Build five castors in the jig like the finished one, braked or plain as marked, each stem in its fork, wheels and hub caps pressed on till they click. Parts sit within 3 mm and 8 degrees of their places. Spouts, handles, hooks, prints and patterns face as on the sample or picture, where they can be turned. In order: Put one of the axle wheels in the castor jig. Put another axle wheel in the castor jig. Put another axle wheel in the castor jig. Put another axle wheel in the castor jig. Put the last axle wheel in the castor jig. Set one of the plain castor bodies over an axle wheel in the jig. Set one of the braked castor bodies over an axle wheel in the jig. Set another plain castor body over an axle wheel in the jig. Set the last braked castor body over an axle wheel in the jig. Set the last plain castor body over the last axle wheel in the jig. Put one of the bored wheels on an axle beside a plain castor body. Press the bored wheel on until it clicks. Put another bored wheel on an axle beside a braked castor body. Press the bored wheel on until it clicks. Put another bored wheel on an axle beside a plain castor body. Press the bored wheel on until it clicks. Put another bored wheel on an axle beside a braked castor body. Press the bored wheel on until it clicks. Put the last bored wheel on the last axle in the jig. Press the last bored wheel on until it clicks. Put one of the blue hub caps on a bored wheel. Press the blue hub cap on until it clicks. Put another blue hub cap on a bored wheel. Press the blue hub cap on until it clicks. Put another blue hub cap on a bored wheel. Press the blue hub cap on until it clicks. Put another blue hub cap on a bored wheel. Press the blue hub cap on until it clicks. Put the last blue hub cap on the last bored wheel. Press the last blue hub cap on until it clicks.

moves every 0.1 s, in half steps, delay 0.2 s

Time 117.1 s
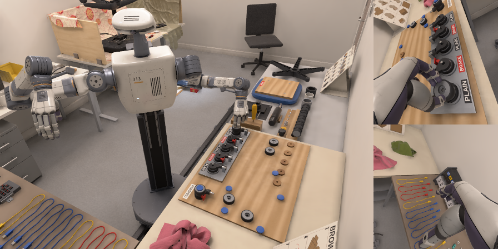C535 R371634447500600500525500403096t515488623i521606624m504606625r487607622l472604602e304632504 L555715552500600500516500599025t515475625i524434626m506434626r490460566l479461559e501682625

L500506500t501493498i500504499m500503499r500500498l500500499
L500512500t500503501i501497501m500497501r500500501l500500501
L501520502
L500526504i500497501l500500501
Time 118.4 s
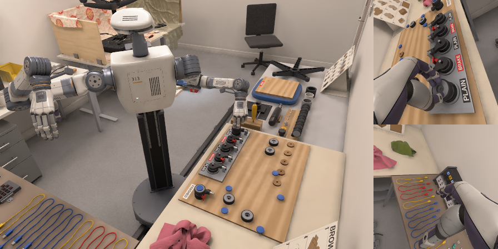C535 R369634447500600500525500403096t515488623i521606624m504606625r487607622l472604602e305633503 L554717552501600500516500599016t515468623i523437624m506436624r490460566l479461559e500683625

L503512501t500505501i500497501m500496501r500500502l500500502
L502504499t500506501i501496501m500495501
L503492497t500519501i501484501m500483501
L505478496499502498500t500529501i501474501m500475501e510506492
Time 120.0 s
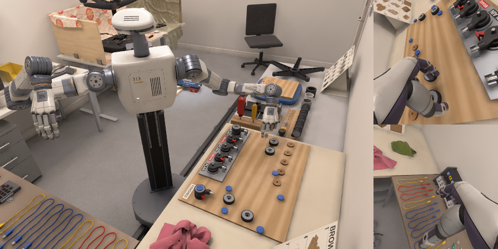C535 R370634447500600500525500403096t515488623i521606624m504606625r487607622l472604602e304632504 L592719534499600500530500596060t515491624i524416625m506416625r490460566l479461559e540684605

L524504489500502500500
hold
hold
L500502500
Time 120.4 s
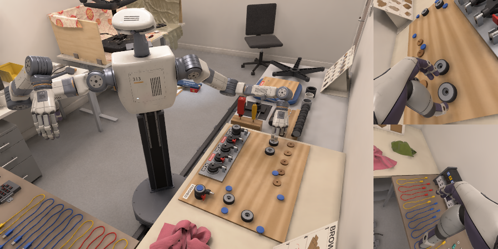C535 R371634447500600500525500403096t515488623i521606624m504606625r487607622l472604602e304632504 L602720530500600500532500595060t515491624i524416625m506416625r490460566l479461559e549682598

hold
L500504500
L500512500
L498524501
L499538503
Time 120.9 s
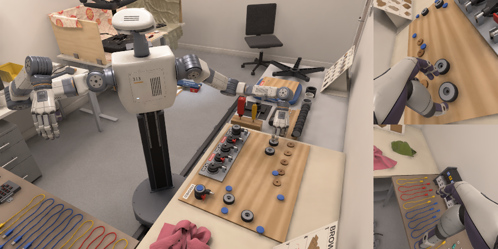C535 R370634447500600500525500403096t515488623i521606624m504606625r487607622l472604602e304632504 L603721529500600500533500594060t515491624i524416625m506416625r490460566l479461559e549682598

L499546503
L500540500
L500530500t500494500i500506500m500506500
L500518500499500498500t500496500i499502500m500502500
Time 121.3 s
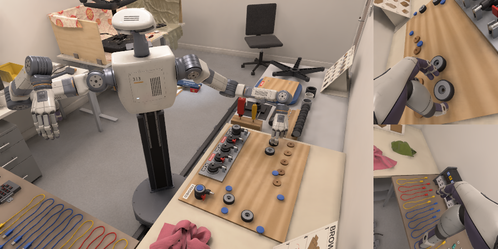C535 R370634447500600500525500403096t515488623i521606624m504606625r487607622l472604602e304632504 L602727530500600500533500594060t515491624i524416625m506416625r490460566l479461559e548684597

Lt501485499i499507500m500507499r500499498l500500499
L500502500t500496500i500505500m500505500r500500501l500500501
Lt500497500r500500501l500500501
Lt500494500m500503500r500500501l501500500
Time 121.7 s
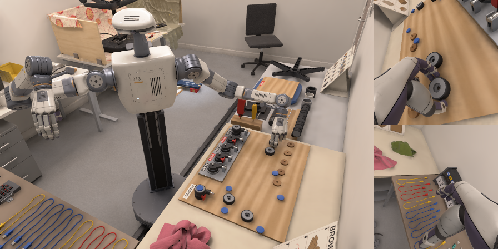C535 R371634447500600500525500403096t515488623i521606624m504606625r487607622l472604602e304632504 L602731530500600500533500595049t515484624i523420625m506420625r490460565l479461559e547685597

Lt501479496i499508499m500508498r500500497l500500498
Lt503466490i498515497m500514495l501500497
L500492500t503466490i498516497m499515495r500500497
L500476500500502500500t503467490i498518496m499518495r500500497l501499497
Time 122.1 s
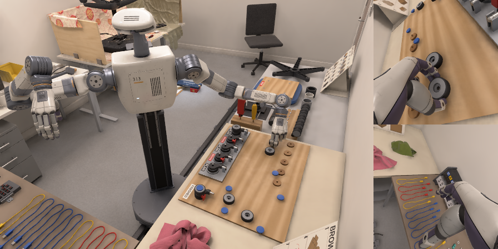C535 R370634447500600500525500403096t515488623i521606624m504606625r487607622l472604602e304632504 L602731530500600500533500595043t515481624i524423626m506423625r490460565l479461559e547685597

L498452501500504500500t503470491m500517495r500500497
L494428500500508500500t502473492i499515497m500515496r500500497l500500498
L471426503500512500500t502476494i499513498m500512497r500500497l500500498
L438444505500516500500t501479495i499511498m500511497l500500498
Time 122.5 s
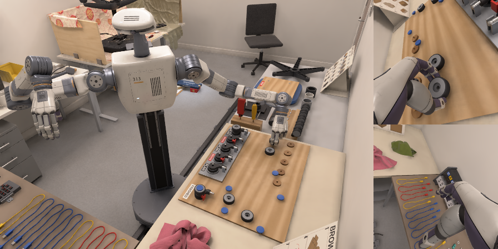C535 R371634447500600500525500403096t515488623i521606624m504606625r487607622l472604602e304632504 L602727530500600500534500594041t516480624i524423625m506424625r490460561l479460555e548684597

L407472508501516502500t501482496i499510499m500509498r500499497l500499498
L390488510501518502500t501483497i499509499l500499498
L384498510501518502500t501484497i499508499m500508498
L384500510500518500500t501485497r499499499l500499499
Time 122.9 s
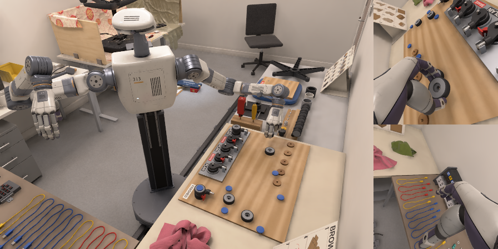C535 R371634447500600500525500403096t515488623i521606624m504606625r487607622l472604602e304632504 L592716531501600500542500591042t516481624i524423625m506423625r491460558l479460553e545683602

L383502508500518500500t501484497l500499499
L383500508499518503500t501482497i499509499r499498499
L388500509499516503500t501481496m500509498
L398500509501514502500
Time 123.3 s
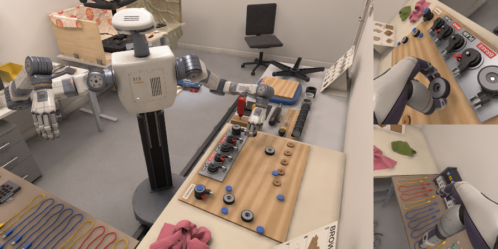C535 R371634447500600500525500403096t515488623i521606624m504606625r487607622l472604602e304632504 L569715532501600500553499585042t515481624i524423626m506423625r490459556l478458551e533686610

L417502506501512502500
L444500504501510502500i498510498
L468500501
L487500501
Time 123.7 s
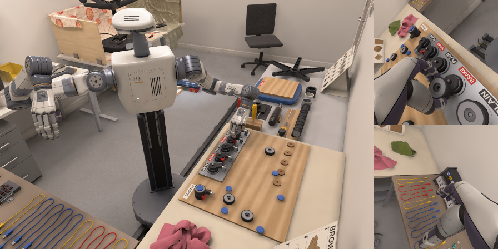C535 R370634447500600500525500403096t515488623i521606624m504606625r487607622l472604602e304632504 L549715534501600500561500579042t515481624i524423626m506423625r490457556l478458551e523687615

hold
Lt501480495m500510497
hold
L500502500t501479495i499511498
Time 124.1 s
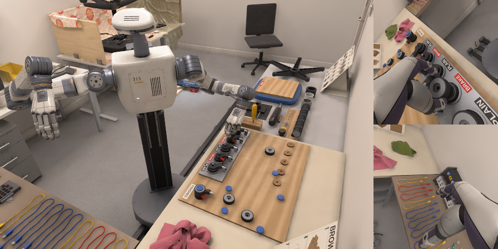C535 R371634447500600500525500403096t515488623i521606624m504606625r487607622l472604602e304632504 L545715534500600500563500578042t515481624i523423625m506423625r490457556l478458551e521687616

L501508502499500498500t501478495m500511497
L499516503t501477494
L499524503499500498500
L500526500
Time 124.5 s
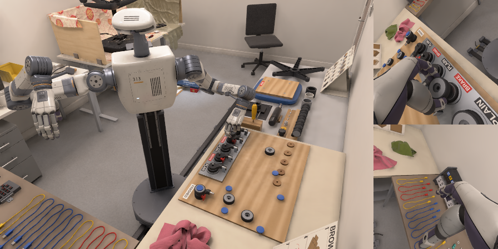C535 R371634447500600500525500403096t515488623i521606624m504606625r487607622l472604602e304632504 L545716534500600500563500578042t515481624i523423625m506423625r490457556l478458551e521687616

L500520500t501478495
Lt501483497i499509499m500508498
Lt500494500i500503500m500503500
L500500500t500501500i500499500m500499500
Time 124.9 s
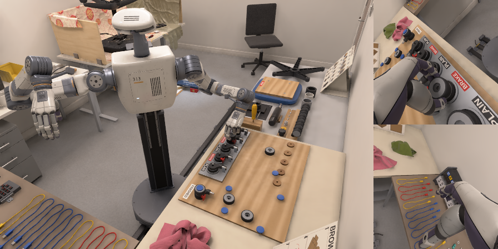C535 R370634447500600500525500403096t515488623i521606624m504606625r487607622l472604602e304632504 L545720534501600500563500578042t515481624i523423625m506423625r490457556l478458551e519688616

Lt500503500i500497500m500497500
Lt500504500i500495500m500495500
Lt500506500i500494500m500494500r500500503l501502503
Li500498500m500498500r500501504l500501503
Lt500503500r500502507l501502505
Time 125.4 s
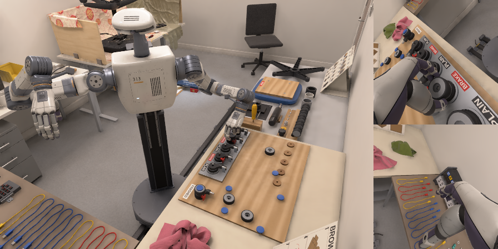C535 R371634447500600500525500403096t515488623i521606624m504606625r487607622l472604602e304632504 L545720534501600500563500578049t515484625i524420625m506420625r490457556l478458551e518688617

L500490500r500501504l500501503
L500474500501500502500r500499503
L502466499r500500502l500500502
L500476500t500499500r500500502
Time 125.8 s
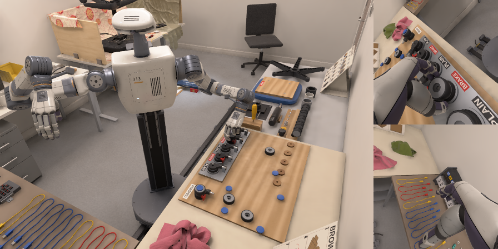C535 R370634447500600500525500403096t515488623i521606624m504606625r487607622l472604602e304632504 L545720534501600500563500578056t515489625i524418625m506418625r490459562l478460556e519687617

hold
L499498498r500500502l501500502
hold
Lt500488500i500512500m501512500r500501501
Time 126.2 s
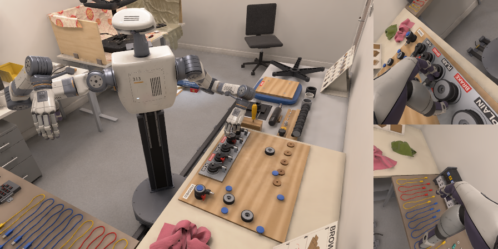C535 R371634447500600500525500403096t515488623i521606624m504606625r487607622l472604602e304632504 L545715534500600500563500578055t515488625i524418625m506418625r490459564l478460558e521686617

hold
Lt500489500i500512500m500512500
Lt500491500l500501500
Lt500497500i500505500m500505500
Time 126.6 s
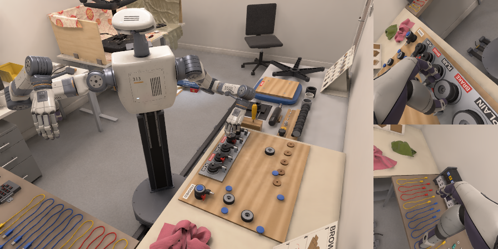C535 R371634447500600500525500403096t515488623i521606624m504606625r487607622l472604602e304632504 L545715534500600500563500578038t515480625i524427626m507427625r490459566l479460559e521687616

Lt500496500
Lt500493498i500505499m500505499
Lt500499500i500501500m500501500
L500504500t499500500
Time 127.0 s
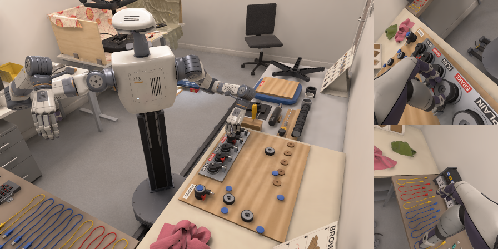C535 R371634447500600500525500403096t515488623i521606624m504606625r487607622l472604602e304632504 L545715534500600500563500578024t515473625i524434626m506434625r490460566l479461559e521687616

L500508500t500502500
L501516502t500501500
L501524504
L505530507
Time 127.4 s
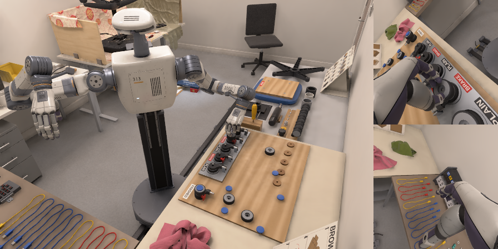C535 R371634447500600500525500403096t515488623i521606624m504606625r487607622l472604602e304632504 L545716534500600500563500577020t515471624i524435626m506435625r490460566l479461559e521687616

L507538506
L507542508
hold
hold
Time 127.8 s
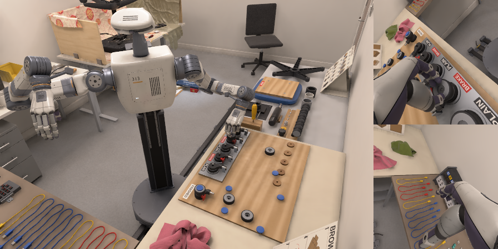C535 R369634447500600500525500403096t515488623i521606624m504606625r487607622l472604602e304632503 L545717534501600499563500577021t515471624i523436625m506436625r490460566l479461559e520687616

L506530504t501498500m500501500
L503520503t501499500m499500500
L503510501t501501500i500498500m500498500
L502500499t500507500i500493500m500492500
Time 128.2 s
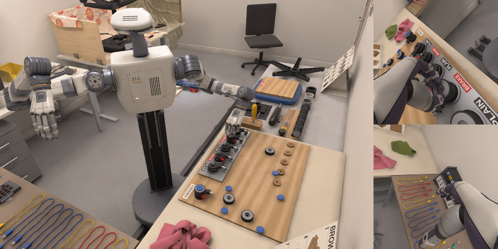C535 R370634447500600500525500403096t515488623i521606624m504606625r487607622l472604602e304633503 L545717534501600499563500577021t515471624i523435625m506436625r490460566l479461559e520687617

L504486499t500520500i500480500m500481500
L510474494t500524500i500477500m500481500
L536474482t500514500i500487500m500489500
L567486468t500503500i500498500
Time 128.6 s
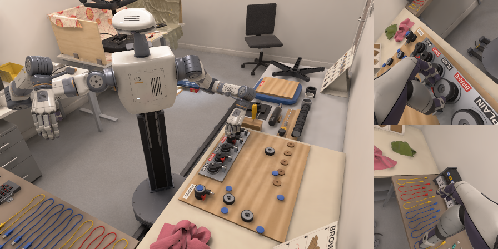C535 R371634447500600500525500403096t515488623i521606624m504606625r487607622l472604602e304632504 L546715534500600500563500578045t515483624i524422625m506423625r490460566l479461559e521687617

L591504457
L600516453
L598520454
L596520455
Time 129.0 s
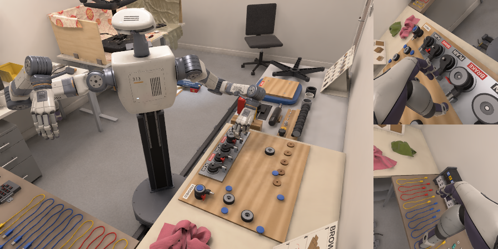C535 R370634447500600500525500403096t515488623i521606624m504606625r487607622l472604602e304632504 L559714528500600500563500578060t515491624i523416625m506416625r490460566l479461559e532686611

L596518455
L596520455
L589518458
L578516464
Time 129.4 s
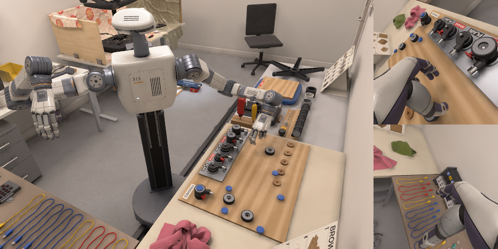C535 R370634447500600500525500403096t515488623i521606624m504606625r487607622l472604602e304632504 L578717519500600500563500577060t515491624i523416625m506416625r490460566l479461559e546683600

L555510475
L535506485
L516504492
hold
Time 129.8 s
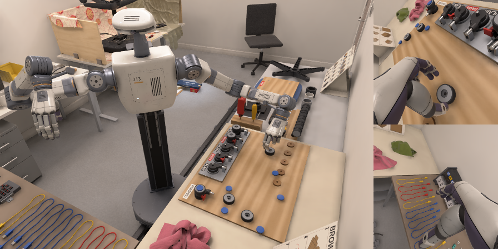C535 R371634447500600500525500403096t515488623i521606624m504606625r487607622l472604602e304632504 L592720513500600500563500577060t515491624i523416625m506416625r490460566l479461559e556680589

hold
hold
L499512503
L498524501
L498540501
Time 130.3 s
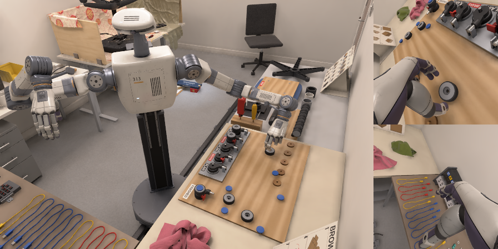C535 R371634447500600500525500403096t515488623i521606624m504606625r487607622l472604602e304632504 L593721512500600500563500578060t515491624i523416625m506416625r490460566l479461559e557679588

L500544500
L499540503
L498528501t500493500i500506500m500506500
L498516501i500511500m500511500
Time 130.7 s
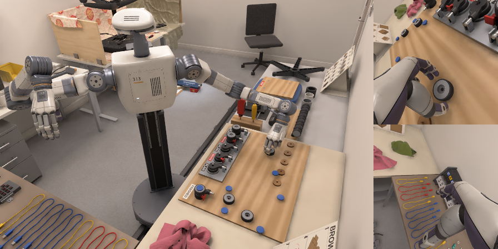C535 R371634447500600500525500403096t515488623i521606624m504606625r487607622l472604602e304632504 L593728512500600500563500578060t515491624i523416625m506416625r490460566l479461559e556681587

L500508500i500505500m500505500
L502504499t500496500i500505500m500505500
Lt501495500
Lt501482498i499510499m500509498r500500498l500499498
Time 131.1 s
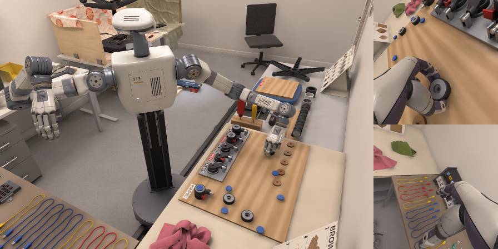C535 R370634447500600500525500403096t515488623i521606624m504606625r487607622l472604602e304632504 L593731512500600500563500578046t515485624i524423625m506424625r490460566l479461559e555682587

Lt503469493i499515497m500514496r500500497l501500497
Lt503466490i498517496m500516495r500500497l501499497
L500492500t503468491i498518496m500517495r500500497l501499497
L500476500t502472493i498516497m499515496r500500497
L498450501500502500500t502476494i499514497m499513496l500500498
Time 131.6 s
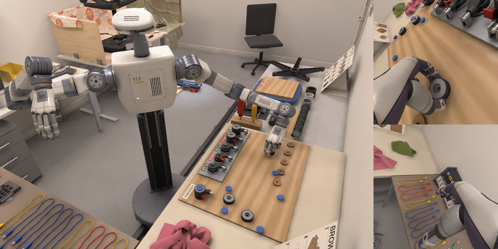C535 R370634447500600500525500403096t515488623i521606624m504606625r487607622l472604602e304632504 L593731512500600500563500578041t515482624i524425625m506426625r490460563l479461557e555682587

L494428500500504500500t502481496i499511498m500510497r500499497l500500498
L471426503500506500500t501486497i499508498m500507498l500500498
L436446505501508502500t501489498i499507499m500505499r500499497l500499498
L405472509501510502500t501490499i499506499l500499498
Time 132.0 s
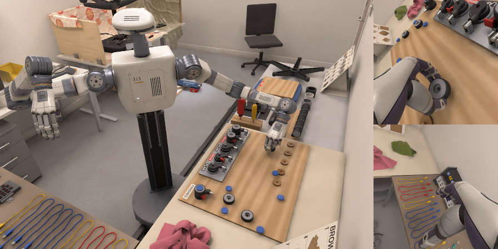C535 R371634447500600500525500403096t515488623i521606624m504606625r487607622l472604602e304632504 L592723512501600500564500577042t515483624i524425625m506426625r490460560l479460554e557680588

L388490509500510500500t501487498r500499498
L384498510500508500500t501482497i499509499m500508498l500499499
L381500509501508502500t501480497m500509498r500499499
L383500508499508503500t501480496i499511498r499499499
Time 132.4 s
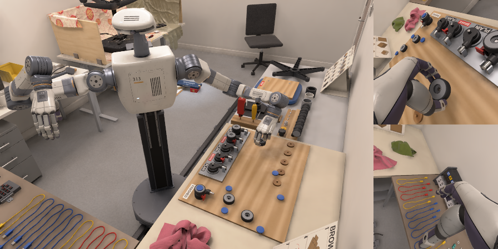C535 R371634447500600500525500403096t515488623i521606624m504606625r487607622l472604602e304632504 L577715513501600500568500573043t515484624i524425625m506426625r490459557l478459551e552682594

L383500508499508503500i499510498
L386500509501508502500t502483497
L397500510500508500500t502484498i499509499m500508498r500499500
L419500507500508500500t502485498i499508499m500507498
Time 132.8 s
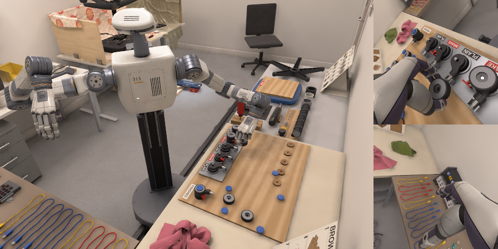C535 R371634447500600500525500403096t515488623i521606624m504606625r487607622l472604602e304632504 L554715515500600500572500569042t514483624i524425626m506426626r490458556l478458551e542686601

L444500504t501486498
L468500501t501487498i499507499m500506498
Lt501488498
hold
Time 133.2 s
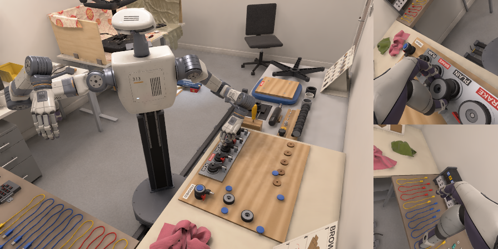C535 R370634447500600500525500403096t515488623i521606624m504606625r487607622l472604602e304632504 L537715517501600500576499565042t515483625i524425626m506426626r490457556l478458551e537688605

L500500500m500505499
Lt501486498m500506499
L500502500t501484497i499508498
L497508499501500502500m500507498
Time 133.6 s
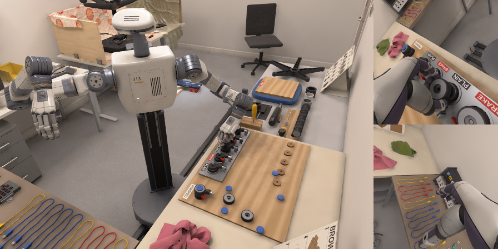C535 R371634447500600500525500403096t515488623i521606624m504606625r487607622l472604602e304632504 L535715517500600500576500566043t515484624i524426626m506426625r490457556l478458551e536688605

L497516499t501485498
L497522499501500502500
L500524500t501483497i499509499m500508498
L500518500t501482497
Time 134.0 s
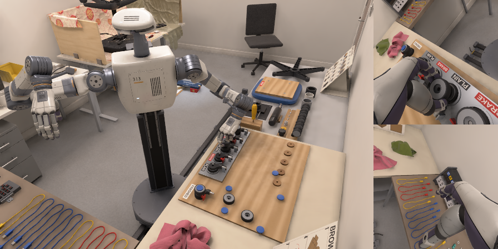C535 R371634447500600500525500403096t515488623i521606624m504606625r487607622l472604602e304632504 L535717516500600500576500566042t515483624i524426625m506426626r490457556l478458551e536688605

L500510500t501486498i499507499m500506498
Lt500496500i500502500m500502500
Lt500501500i500499500m500499500
L500500500t500503500i500497500m500497500
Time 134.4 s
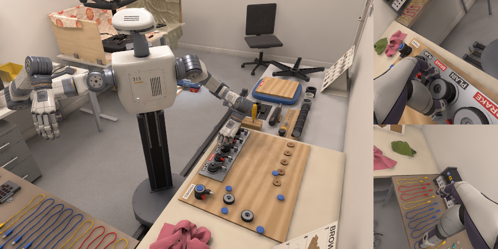C535 R371634447500600500525500403096t515488623i521606624m504606625r487607622l472604602e304632504 L535720516499600500576500565042t515484624i524426626m506426625r490457556l478458551e535689605

Lt500505500i500495500m500495500
Lt500505500i500494500m500492500r500502503l501502502
Lt500502500m500494500r500501503l500501503
Lm500497500r500502506l501502506
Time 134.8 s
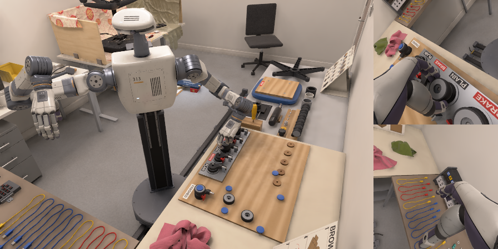C535 R371634447500600500525500403096t515488623i521606624m504606625r487607622l472604602e304632504 L535720516499600501576500566051t515488625i524422626m506422626r490457556l478458551e535689605

L500492500l500501504
L500476500499500498500t500499500
L501468502r500500502l500500502
L503476501r500500502
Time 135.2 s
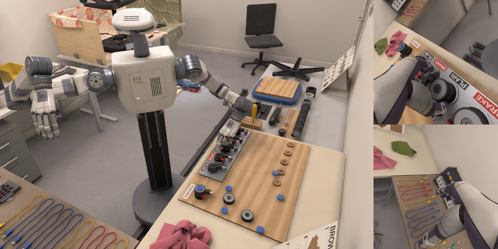C535 R371634447500600500525500403096t515488623i521606624m504606625r487607622l472604602e304632504 L535719516499600500576500566056t515489624i524418626m506418625r490459562l478461557e535689605

L503490501r500500502l501500502
Lr500500502
Ll501500501
Lt500494500i500506500m500506500
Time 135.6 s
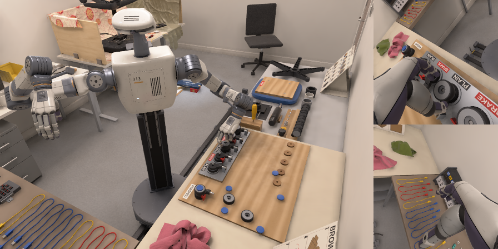C535 R370634447500600500525500403096t515488623i521606624m504606625r487607622l472604602e304632504 L535715517500600500576500565055t515488624i524418626m506418625r490459565l479461559e536688605

Lt500488500i500512500m500512500
Lt500488500i500512500m500512500
Lt500489500i500508500m500512500
Lt500497500i500507500m500506500
Lt500496500m500504500
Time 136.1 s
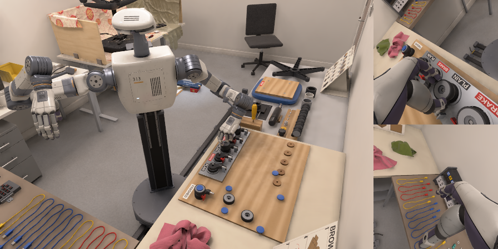C535 R370634447500600500525500403096t515488623i521606624m504606625r487607622l472604602e304632504 L535715517500600500576500565035t515479625i524429626m506428626r490459565l479461559e536688605

Lt501497499i500503499m500502499
Lt501488497i499506498m500506498r500500498l500500499
Lt500498500i500500499m501500500r500501501l500500501
L500506500i500499501m500499501l500500501
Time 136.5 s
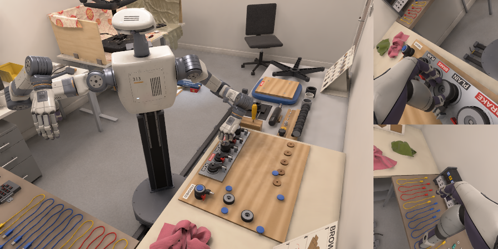C535 R371634447500600500525500403096t515488623i521606624m504606625r487607622l472604602e304632504 L535715517500600500576500565023t515473624i524435626m506435625r490459565l479461559e536688605

L501512502m500497501l500500501
L503522503
L503526503
L506534504t500501500i500499500
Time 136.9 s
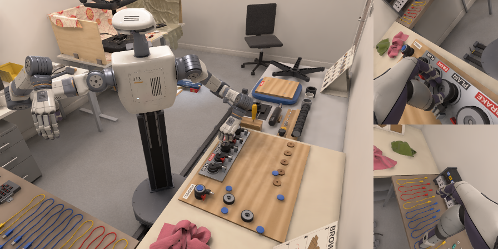C535 R371634447500600500525500403096t515488623i521606624m504606625r487607622l472604602e304632504 L535716517500600500576500565019t515470624i524436626m506436625r490460566l479461560e536688605

L507540506
L508540505
hold
Lt501498500i500500501m500501500r500500499
